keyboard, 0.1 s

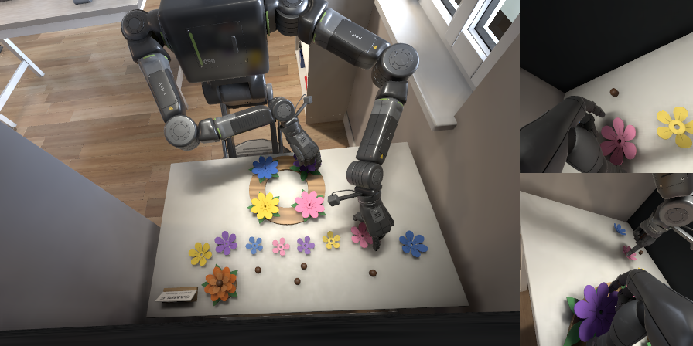R 73 796 487, 0 100 0, 67 0 -75, 53, tips 15 0 125, 14 92 125, 7 43 68, -10 41 61, -22 41 55. L 231 825 228, 0 100 1, -40 -1 92, 61, tips 15 5 124, 15 -99 125, 6 -43 74, -10 -40 66, -21 -39 60. Base. Camera 868, -10 87 49, 99 12 0

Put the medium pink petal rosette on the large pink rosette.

R> f1 x15 L> a1 f3 x1 thumb 0 -1 0 index 0 3 0
